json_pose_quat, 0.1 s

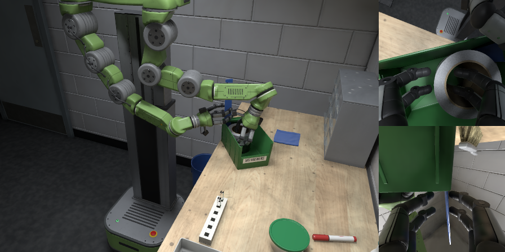R -41 468 168, -64 75 17, -77 -64 -6, 28, tips 18 -22 146, 18 22 146, -18 22 146, -18 -21 146. L 28 550 76, 5 -30 -95, -95 -32 6, 39, tips 19 28 131, 18 -27 131, -18 -26 130, -18 28 130. Camera 1104 737 794, -79 -32 -52, -38 93 1
{"right": {"position": [-0.041, 0.468, 0.168], "rotation": [0.340, -0.594, 0.253, 0.684], "gripper": 0.028, "thumb": [0.018, -0.022, 0.146], "index": [0.018, 0.022, 0.146], "middle": [-0.018, 0.022, 0.146], "ring": [-0.018, -0.021, 0.146]}, "left": {"position": [0.028, 0.550, 0.076], "rotation": [0.111, 0.806, -0.572, 0.107], "gripper": 0.039, "thumb": [0.019, 0.028, 0.131], "index": [0.018, -0.027, 0.131], "middle": [-0.018, -0.026, 0.130], "ring": [-0.018, 0.028, 0.130]}}

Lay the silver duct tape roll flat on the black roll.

{"right": {"gripper": 0.030, "thumb": [0.018, -0.024, 0.146], "index": [0.018, 0.023, 0.146], "middle": [-0.018, 0.024, 0.146], "ring": [-0.018, -0.022, 0.146]}, "left": {"thumb": [0.019, 0.027, 0.131], "index": [0.018, -0.028, 0.131], "middle": [-0.018, -0.027, 0.131], "ring": [-0.018, 0.027, 0.131]}}
